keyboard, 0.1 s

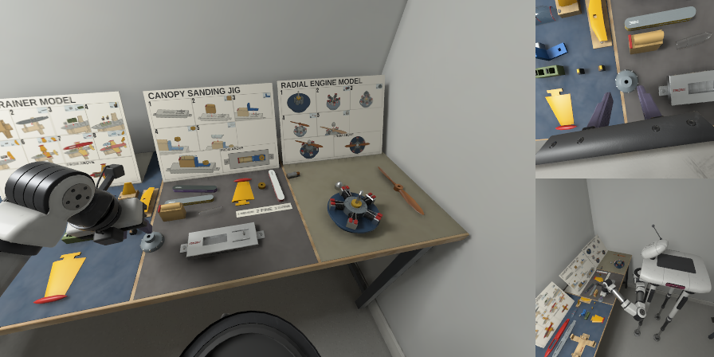R -308 407 259, -9 95 31, 96 0 27, 44. Base. Head -11 43. Camera 497, 0 68 73, 100 0 0

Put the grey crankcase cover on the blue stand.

> f1
